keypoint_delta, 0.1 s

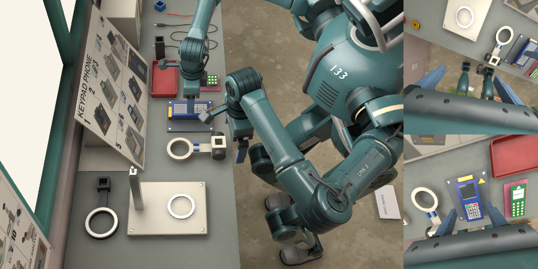R 3 1088 873, -1 100 0, -2 0 100, 66. L 113 939 632, 0 100 0, -18 0 98, 110. Base. Camera 1177, 3 82 56, 100 -3 0

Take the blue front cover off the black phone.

R500518500503501501502501501 L500500500 B500500500
